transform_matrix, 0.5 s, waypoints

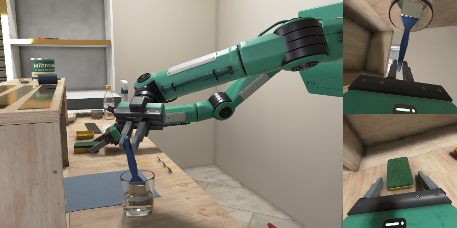R 881 -439 18, 85 -11 -51, -13 -99 0, 100. L 844 172 182, 44 77 -47, -87 50 0, 16. Camera 957 794 351, -31 -94 -17, -95 32 -1
right matrix: 0.508 -0.125 0.852 0.881 -0.064 -0.992 -0.108 -0.439 0.859 0.000 -0.512 0.018; gripper: 0.100
left matrix: -0.231 -0.868 0.439 0.844 -0.406 0.497 0.767 0.172 -0.884 -0.001 -0.467 0.182; gripper: 0.016

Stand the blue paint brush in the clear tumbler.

right matrix: 0.508 -0.125 0.852 0.881 -0.064 -0.992 -0.107 -0.439 0.859 0.000 -0.512 0.018
left matrix: -0.282 -0.865 0.416 0.852 -0.484 0.502 0.717 0.183 -0.829 0.001 -0.560 0.170; gripper: 0.000
